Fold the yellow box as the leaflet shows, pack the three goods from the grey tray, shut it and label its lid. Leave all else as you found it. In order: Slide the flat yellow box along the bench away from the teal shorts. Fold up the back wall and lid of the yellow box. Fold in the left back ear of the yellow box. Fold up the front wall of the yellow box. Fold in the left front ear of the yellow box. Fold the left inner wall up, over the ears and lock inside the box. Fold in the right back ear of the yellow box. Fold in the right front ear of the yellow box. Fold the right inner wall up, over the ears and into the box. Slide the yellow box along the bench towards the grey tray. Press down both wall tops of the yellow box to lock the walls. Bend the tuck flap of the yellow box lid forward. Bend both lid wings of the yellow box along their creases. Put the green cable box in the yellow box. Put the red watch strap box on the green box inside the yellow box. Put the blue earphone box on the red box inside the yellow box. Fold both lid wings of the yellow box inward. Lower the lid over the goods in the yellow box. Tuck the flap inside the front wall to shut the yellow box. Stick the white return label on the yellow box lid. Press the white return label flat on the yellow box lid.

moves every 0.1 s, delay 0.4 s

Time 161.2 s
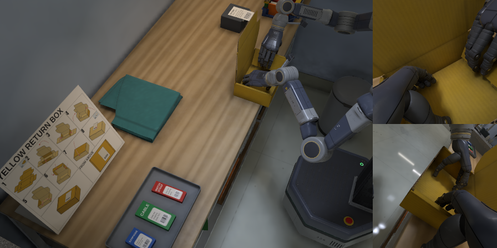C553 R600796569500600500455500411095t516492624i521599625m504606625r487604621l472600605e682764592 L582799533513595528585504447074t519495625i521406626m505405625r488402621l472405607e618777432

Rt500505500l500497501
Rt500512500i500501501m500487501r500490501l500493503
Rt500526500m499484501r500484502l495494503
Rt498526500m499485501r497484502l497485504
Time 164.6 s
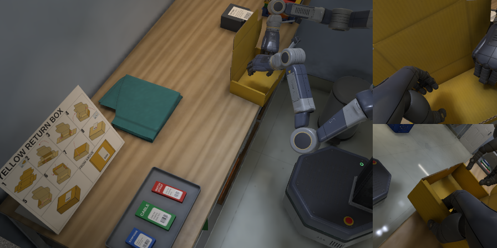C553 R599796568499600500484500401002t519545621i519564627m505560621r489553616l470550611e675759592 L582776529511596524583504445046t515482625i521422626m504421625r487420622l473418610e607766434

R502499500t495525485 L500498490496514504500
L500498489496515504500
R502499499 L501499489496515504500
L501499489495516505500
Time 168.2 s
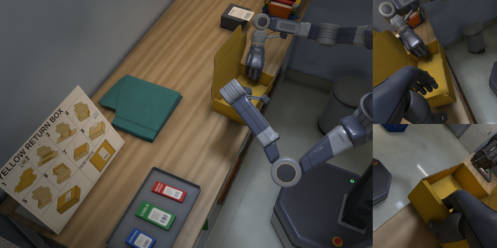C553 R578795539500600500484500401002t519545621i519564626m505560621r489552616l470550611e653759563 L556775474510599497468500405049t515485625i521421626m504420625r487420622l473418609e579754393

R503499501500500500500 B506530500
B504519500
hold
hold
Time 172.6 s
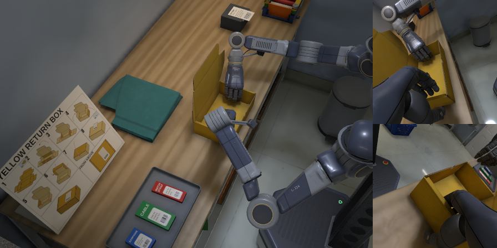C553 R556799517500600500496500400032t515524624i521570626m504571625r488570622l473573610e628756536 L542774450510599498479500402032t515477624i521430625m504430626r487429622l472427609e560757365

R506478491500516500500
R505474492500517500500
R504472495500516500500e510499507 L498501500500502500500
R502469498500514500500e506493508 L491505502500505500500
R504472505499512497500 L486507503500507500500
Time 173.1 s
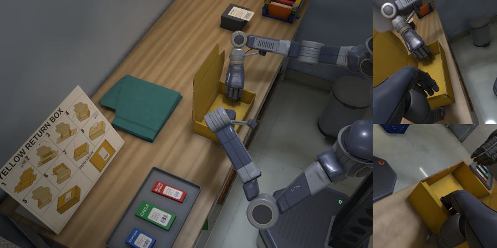C553 R557796515500600500487500401032t515524624i521570626m504571625r488571621l473573609e631758537 L542774450510599498479500402032t515477624i521429625m504430626r487429622l472427609e560757365

R507481515496510492500 L485508503500508500500
R508490515496507492500 L490506502500506500500
R505496507498503496500 L496502501500503501500
R502499501
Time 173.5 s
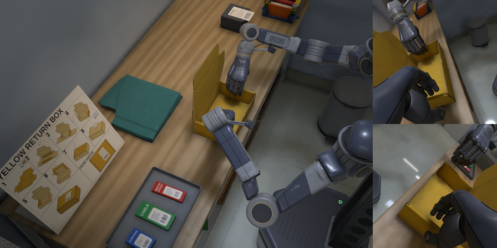C553 R558783513500600500464500407032t515524624i521570626m504571625r488571621l473573609e636758539 L540775450510599497475500403032t515477624i521429625m504430626r487429622l472427609e559756366

hold
hold
hold
hold
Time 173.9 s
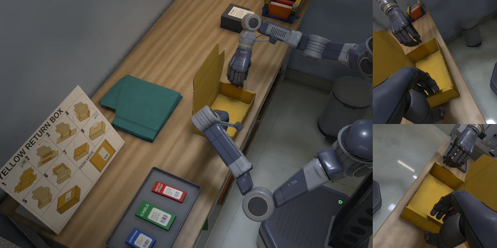C553 R561778518509599495454500411032t515524624i521570626m504571625r488571621l473573609e636755541 L535778451510599496467500406032t515477624i521429625m504430626r487429622l472427609e557755369

R502500500
R502500500
hold
R501500500
hold
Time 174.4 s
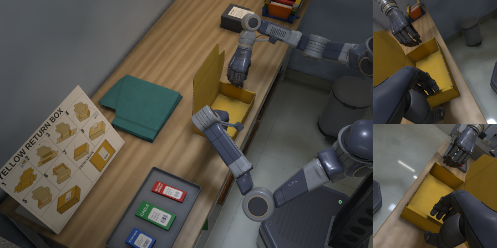C553 R561778518509599495454500411032t515524624i521570626m504571625r488571621l473573609e636755541 L535778451509599497467500406032t515477624i521429625m504430626r487429622l472427609e557755369

R501501500 L501501500
R499507503 L499507503
R497513506 L498513506500499500500
R498515505 L499515504
R500516502 L501515501
R500522501 L500519499m500497501
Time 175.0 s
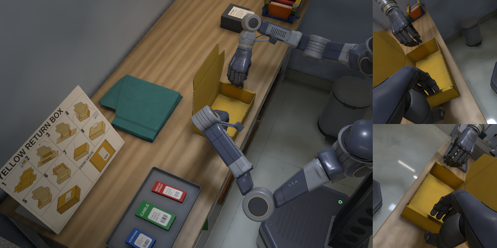C553 R561779518509599495454500411032t515524624i521570626m504571625r488571621l473573609e636755541 L535779452509600497467500406032t515477624i521429625m504430626r487429622l472427609e557755369

R500527502 L499524499m500496502e503506500
R501527503m500504503 L499524499m500495503r500498501e502504499
Ri500504502m500506504r500501501 Lr500496502
Li501499501m499493505r500495502
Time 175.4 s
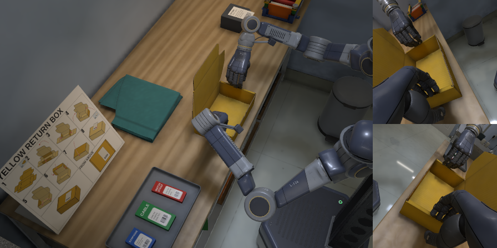C553 R560782519507600494454497411030t515524624i521569624m504568624r488571621l473573609e636756540 L535782453508600499468502405030t515477624i521430625m504433623r487431621l472427609e558757371

Ri500505503m500508505r500502501 Lm499492506r500494503
R500526503i500506503m500509505 Lm499491506
R500528503 L498525498i500498501m499490507r500493503
R500531503i500507503m500510505r500502501 L498527498m499489507r500492503
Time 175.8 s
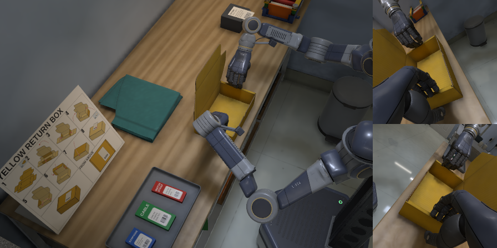C553 R560782519504600492454495411028t515524624i521568624m504566623r488570621l473573609e636757540 L535783454508600502468504405029t515477624i521431625m504435621r488433620l472427609e559757370

Rm500511505 L498528498m499488508
Ri500508504m501512506 Lm499487508r500491504
R500532503i500508503m501513506 Lr500490504
Ri500509503m501513506 Lm499486508
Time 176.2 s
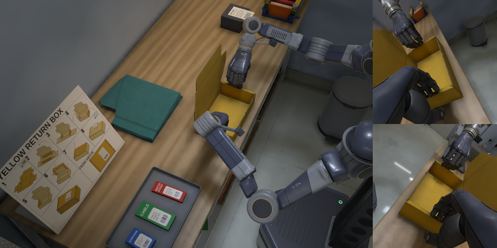C553 R560782519504600492454495411028t515524624i521568624m504566623r488571622l473573609e637757540 L535783454507600503468505405029t515477624i521430625m504434621r488432620l472427609e559758370

R495504503500500499500t500501500i500508502r500498499l500499500 L495504503500500499500m499486508r499489504
hold
R496505499501500499500i500500499m500512504 L497506504498500499500m498486506r499494501
Ri500495499r500499500 Li500501499m498484506r500505498
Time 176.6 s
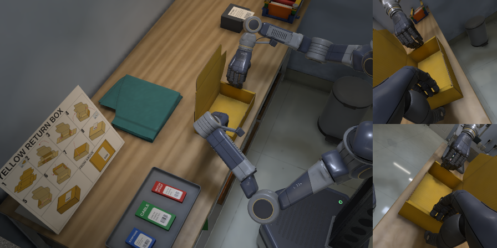C553 R560782519503600491454494411029t515524624i521568625m504567624r488572622l473573609e637757540 L535783454507600503468505405030t515477624i521430626m504433622r488432621l472427609e559758370

Ri500494499 Lm498483505r501507498
R500503498501500498500t500496500i500500499m499517503r500504500l500504500 L501504501497500500500t500504500i500497499m498478504r501502498l500496500
R500493498502501496500t500487500i500510499m499523502r500512500l500512500 L500494501494500499500t500512500i500488500m498470503r500491499l500490500
R501483496503503495500t500480500i500520499m499534499r500517500l500519499 L500484505492500498500t500520500i500480500m498460500r500483500l501483500
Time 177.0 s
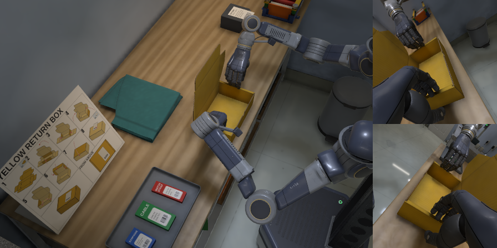C553 R559781520503599490454493411032t515524624i521574627m505568626r488570622l473572609e637758540 L534782454508600505468507406030t515477624i521429626m505434625r487422624l472427609e559759369

R505477496503507498500t500481500i500518500m499519497r500515500l500517498 L503483518494497498500t500518500i500483500m499471495r500483500l501485499e486480517
R509477495501510501500m500504497r500512500 L507488532497493499500m501497497e488485522
R512480495499513504500i500504500m500494499e517506505 L510494543498490500500m502510499l500496499e492491528
R512483495498516506500 L509501546499489501500m502513500e494495530
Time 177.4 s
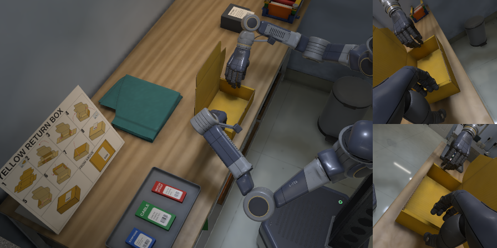C553 R558779520506600492453496412049t515518625i521576626m504586629r488577622l473580609e636757540 L533780454509600499468502405051t515483624i521422625m503412629r487422622l472420609e558757370

R513484494497517506500m500496500 L507514538500491501500m501508500e499502523
R512484493497516506500 L505527525500494500500m500503500e504510515
R512483493497516506500 L502540511501497500500e508517507
R512483493498516506500 L501547502
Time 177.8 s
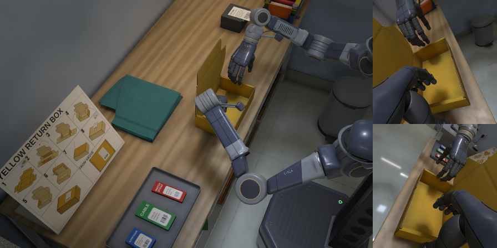C553 R561771518503600493441496420076t515502625i521591626m504596625r488591622l473593607e640756542 L535776467511599495477498403078t515498624i521409625m503400625r488408622l474410609e552750380

R511485493498516506500 L501557497499500500500t500493501
R492507503500495498500 L497500501501500499500i500498500m500499500r500499500l500499500e500500500
Lt506475505
hold
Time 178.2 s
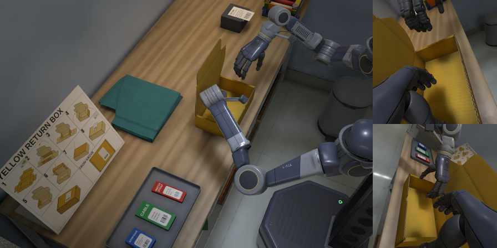C553 R567762515490599489421485440075t515502625i521591626m504592625r488592622l473593607e649762542 L537783480510599496487497401083t515507623i521409625m504408625r488408622l473406607e553752387

Lt500498500
hold
R499495499500502502500 L502499497t499499500
R489488502499508505500 L501488499502499499500
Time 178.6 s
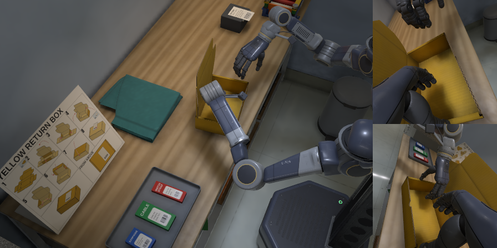C553 R565763516491599489422486439075t515502625i521591626m504592625r488592622l473593607e650763541 L536783481509599491487493401078t516500624i521407625m504407625r488407622l473406607e552749390

R483481503498513509500 L503481504503497499500
R482477503498515511500 L507484514504492500500t501501500
R482476502499515511500 L511496518505489500500
R482477502499515511500 L510512515504491500500t501502500
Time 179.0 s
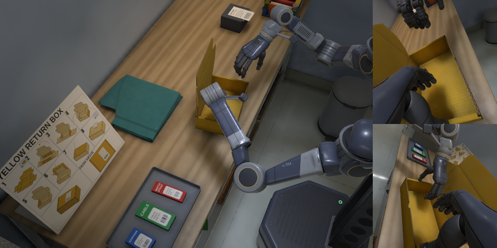C553 R565761516488599489420484442075t515502625i521591626m504592625r488592622l473593607e650762541 L537782481510599494487495401076t514498624i521407625m504407625r488407622l473407608e552750389

R482477502498515512500 L505527509502494500500t500501500e507514500
R481478502498515512500 L502538504t500501500e509517498
R481478502498515511500 L500542500e511519498
R482477502498515511500 L501537499e510516498
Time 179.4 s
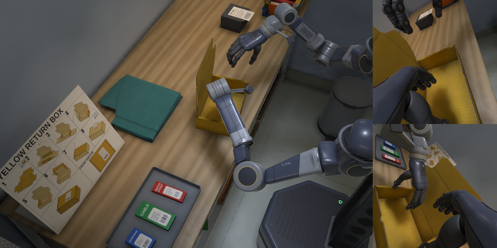C553 R556750517470595491413469461075t515502625i521591626m504592625r488592622l473593607e649763541 L540778487511599501500501400076t515498624i521407625m504407625r488407622l473407608e552751390

R482477502499515511500 L501530498
R482478501499515511500 L501524499
R481478501498515511500 L500519499
R479480502498514511500
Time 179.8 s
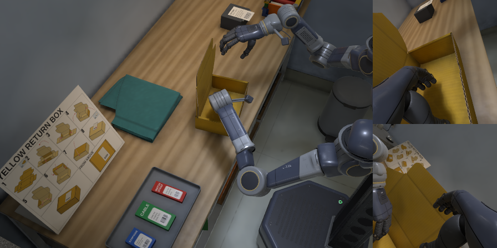C553 R547740519453588497413453483075t515502625i521591626m504592625r488592622l473593607e645763539 L540795489511599502503502400077t515499624i521407625m504407625r488407622l473407608e556758389

R475486502499513510500 L500518497t500497501m500498501
R470496500499510507500 Lm500498501
R473502498500507505500 Lt500496501m499497501
R485502499 L501518496t499495501m499496501
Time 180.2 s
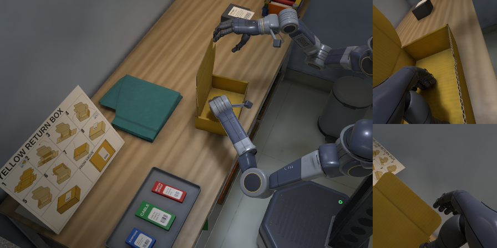C553 R538729520439579507421439504075t515502625i521591626m504592625r488592622l473593607e639763537 L541800489509600503504502400079t515502624i521407625m504408625r488407622l473407608e558761390

R496501500500501501500 Lm499496502
Lt499494501m499495502
hold
Lt499494501m498495502
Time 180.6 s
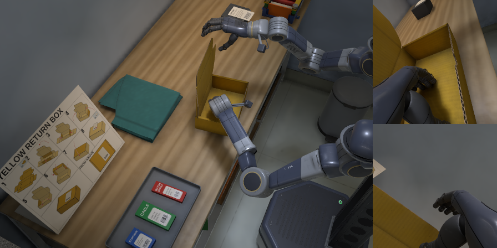C553 R527727520433573515428432515075t515502625i521591626m504592625r488592622l473593607e631763532 L540800490509600502504502400079t516502624i521407625m505409624r488407622l473407608e558761390

Lt499493501m498494502
R498501501
R497501501e500497503
Lt499493501m498494502
hold
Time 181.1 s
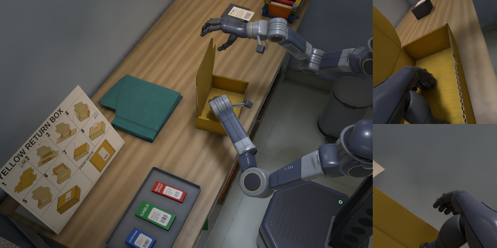C553 R527727520433573515429431515075t515502625i521591626m504592625r488592622l473593607e631764531 L540800489509600503504502400078t515501624i521407625m505408625r488407622l473407608e558761390

Lt499492501m498493502
R498501501
R490508505499500496500
R478518510498499491500 Lm498493501
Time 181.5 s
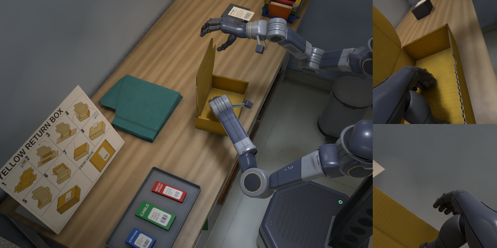C553 R526727521433573515429431515075t515502625i521591626m504592625r488592622l473593607e631763532 L541800489509600503503503400078t515501624i521407625m504408625r488407622l473407608e558761390

R476527510498499490500
R482534507498500491500 Lt499492501
R494531502500500498500 Lm498492501
R505520498501500507500
R509510497503500514500
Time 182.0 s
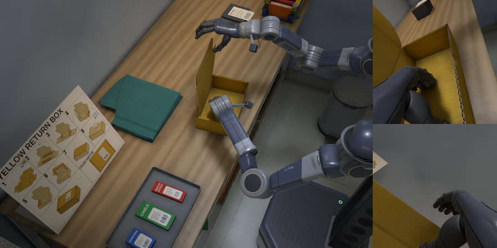C553 R521732523439578513423438516075t515502625i521591626m504592625r488592622l473593607e629760532 L541800489509600503503503400078t515500624i521407625m504408626r488407622l473407608e558761390

R507503498503500517500 Lt499491500
R504502498503500518500
R503503499504500518500
R505504498504500518500
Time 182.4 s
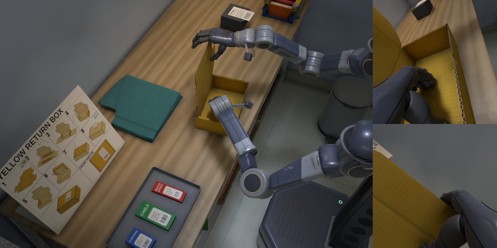C553 R520743523437577513425436515075t515502625i521591626m504592625r488592622l473593607e631766529 L541800489509600503503503400078t515500625i521407625m504407625r488407622l473407608e558761390

R506506498504500518500
R509512497503500514500
R511520496501500507500 Lt499491501
R509528497500500502500
